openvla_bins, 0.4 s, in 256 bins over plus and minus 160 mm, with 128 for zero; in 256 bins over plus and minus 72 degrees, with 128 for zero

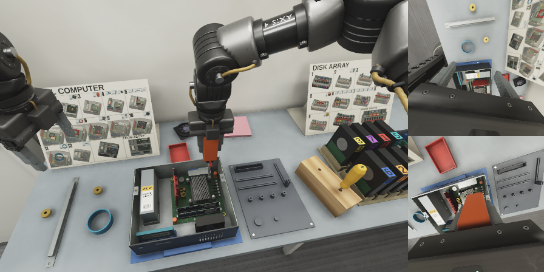R 17 31 579, 0 69 73, 99 -8 8, 42. L -330 26 443, 0 68 73, 18 -72 67, 87. Base. Head -3 47. Camera 648, 0 -68 -73

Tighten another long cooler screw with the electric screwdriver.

132 132 104 128 130 131 74 128 128 128 128 128 128 202 128 128 128 128 128
